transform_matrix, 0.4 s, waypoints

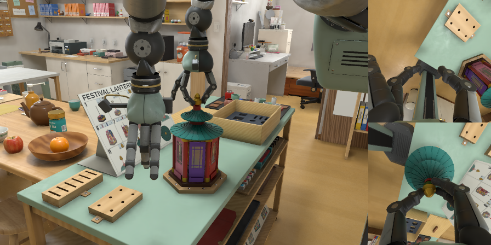R 451 -19 1074, -1 0 -100, 91 42 -1, 19, tips 0 -19 144, 23 12 146, 0 18 147, -23 78 145. L 419 301 1022, 0 1 -100, 47 -88 -1, 33, tips 0 26 144, 23 -103 129, 0 -24 147, -23 -103 129. Base. Camera 78 792 1310, 43 -84 -33, -89 -46 1
right matrix: -0.418 0.908 -0.010 0.451 0.908 0.418 -0.003 -0.019 0.002 -0.011 -1.000 1.074; gripper: 0.019; thumb: 0.000 -0.019 0.144; index: 0.023 0.012 0.146; middle: 0.000 0.018 0.147; ring: -0.023 0.078 0.145
left matrix: 0.884 0.468 0.001 0.419 0.468 -0.884 0.008 0.301 0.004 -0.007 -1.000 1.022; gripper: 0.033; thumb: 0.000 0.026 0.144; index: 0.023 -0.103 0.129; middle: 0.000 -0.024 0.147; ring: -0.023 -0.103 0.129
base: 0.000 0.000 0.000

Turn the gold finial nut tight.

right matrix: -0.426 0.905 -0.013 0.451 0.905 0.426 -0.004 -0.019 0.002 -0.013 -1.000 1.074; gripper: 0.033; thumb: 0.000 -0.028 0.145; index: 0.023 0.024 0.146; middle: 0.000 0.026 0.147; ring: -0.023 0.087 0.140
left matrix: 0.884 0.468 0.001 0.419 0.467 -0.884 0.009 0.301 0.005 -0.008 -1.000 1.021; thumb: 0.000 0.026 0.145; middle: 0.000 -0.025 0.146; ring: -0.023 -0.102 0.129
base: 0.000 0.000 -0.001
